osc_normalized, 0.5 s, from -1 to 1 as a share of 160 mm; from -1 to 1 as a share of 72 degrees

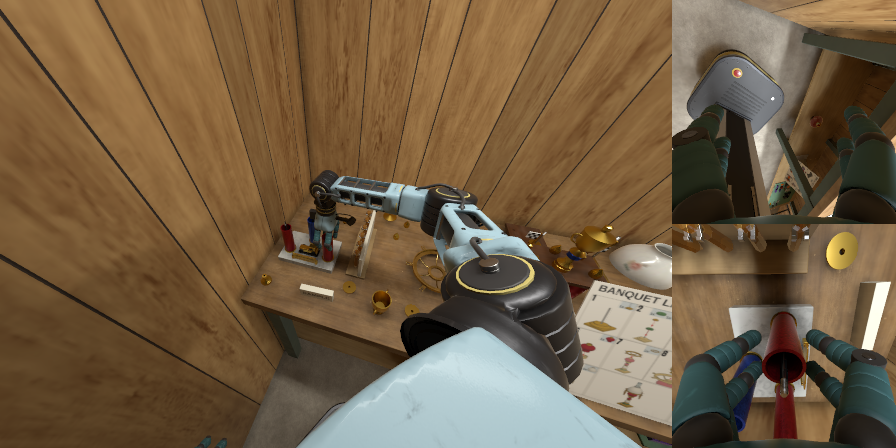R 502 -366 883, 0 0 -100, -51 86 1, 42, tips 18 -29 131, 19 29 131, -19 29 131, -19 -29 131. L 240 171 793, 11 -37 -92, 67 -65 34, 112, tips 19 66 131, 19 -66 131, -19 -66 131, -19 66 131. Base. Head -42 45. Camera 113 -55 1458, 53 -47 -71, -67 -74 0

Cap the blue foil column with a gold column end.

[0.002, -0.001, 0.369, 0.000, 0.000, 0.000, 0.26, 0.000, 0.000, 0.000, 0.000, -0.004, 0.007, 0.000, 0.000, 0.000, 0.000, 0.000, 0.000, 0.000, 0.000, 0.000, 0.000, 0.000, 0.000, -1.00, 0.000, 0.000, 0.000, 0.000, 0.000, 0.000, 0.000, 0.000, 0.000, 0.000, 0.000, 0.000, 0.000, 0.000, 0.000, 0.000, 0.000]
